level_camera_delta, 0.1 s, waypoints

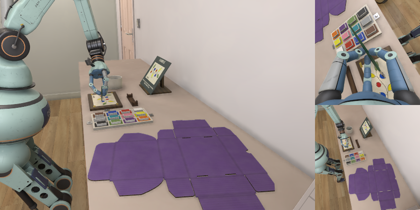R -251 335 1061, 20 74 -64, -65 60 48, 10, tips 0 -13 146, 10 6 145, -11 7 146. Base. Camera 418, 0 35 94, 100 0 0

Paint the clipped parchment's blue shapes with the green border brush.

R502498493500500500490t500501499i496498498m502501499 B500500500
